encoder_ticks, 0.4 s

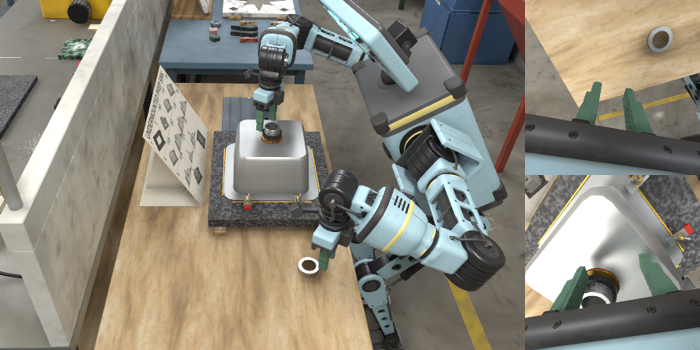R joints 137 25 -87 100 -77 93 107, 492 -61 206, 5 6 -100, -51 -86 -8, 71. L joints 149 92 -96 116 99 -108 -6, 373 486 190, 0 0 -100, -53 -85 0, 31. Torso joints 318. Base. Camera 580 1259 1076, -5 -77 -63, -100 4 3
3611,2328,1061,3190,1167,3104,3271,71,3743,3095,958,3372,3169,816,1979,31,318,0,0,2048

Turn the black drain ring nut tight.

3632,2378,1062,3312,1199,3094,3335,70,3744,3095,959,3370,3169,815,1977,31,317,0,0,2048
